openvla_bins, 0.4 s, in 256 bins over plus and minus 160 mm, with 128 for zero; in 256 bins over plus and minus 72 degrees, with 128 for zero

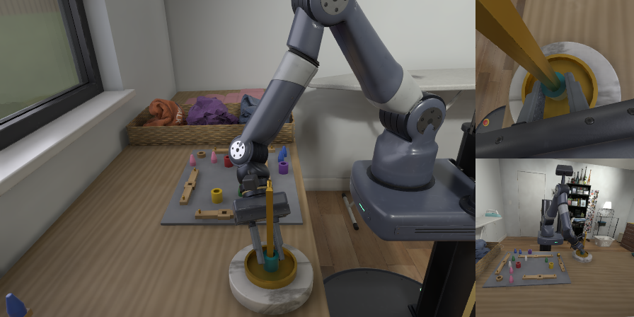R 65 195 646, 19 93 -31, -98 14 -16, 29. Camera 524, -5 -90 -44

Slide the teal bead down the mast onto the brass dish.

128 128 129 128 128 128 106
